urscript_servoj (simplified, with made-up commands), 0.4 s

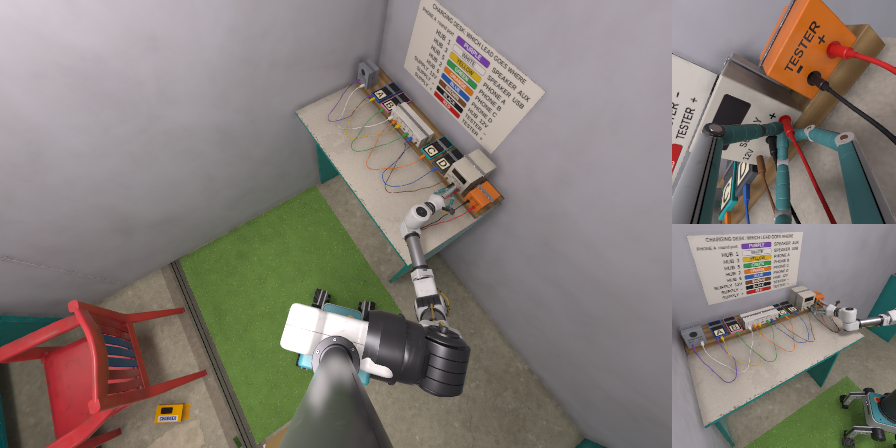R joints 18 15 -27 70 -52 -56 -91, 724 -370 60, 75 -58 -33, -26 20 -95, 0, tips 0 -6 196, -4 9 196, -3 0 197. Torso joints 488. Base. Camera 30 5 1142, 35 9 -93, 24 -97 0
servoj([0.3064, 0.2622, -0.4751, 1.2267, -0.9156, -0.9809, -1.5873])
rq_move(255)
set_thumb([0.000, -0.006, 0.196])
set_index([-0.004, 0.009, 0.196])
set_middle([-0.003, 0.000, 0.197])
set_torso([0.488])
set_base([0.000, 0.000, 0.0000])

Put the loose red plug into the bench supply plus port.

servoj([0.3066, 0.2693, -0.4683, 1.2263, -0.9107, -0.9799, -1.5879])
set_thumb([0.000, -0.015, 0.200])
set_index([0.002, 0.001, 0.200])
set_middle([-0.006, 0.004, 0.199])
set_base([0.000, 0.000, -0.0005])
